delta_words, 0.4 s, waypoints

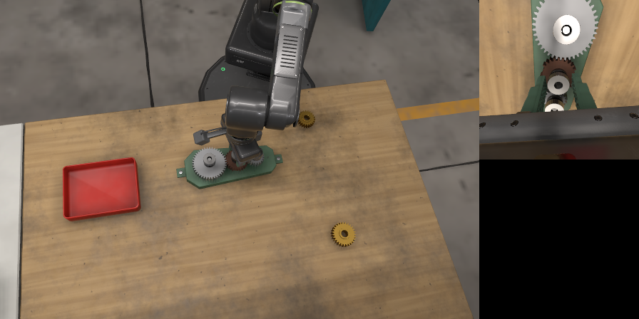R 52 856 362, 0 100 1, -39 -1 92, 35. Base. Camera 929, 6 92 38, 100 -7 0

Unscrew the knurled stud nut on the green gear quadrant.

R right 0 cw 52 B500500500
